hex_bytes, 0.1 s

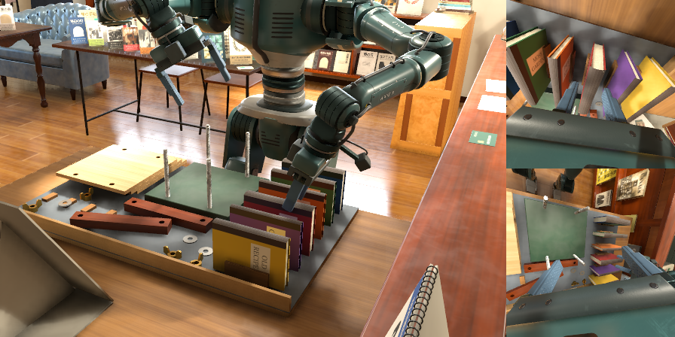R -105 314 1105, 49 87 -4, 86 -50 -9, 110. L 89 477 905, -30 94 16, -44 1 -90, 44. Base. Camera 603, 1 42 91, 100 -2 0

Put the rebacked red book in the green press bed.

8008008008008008000008197FB846800800800990800800800
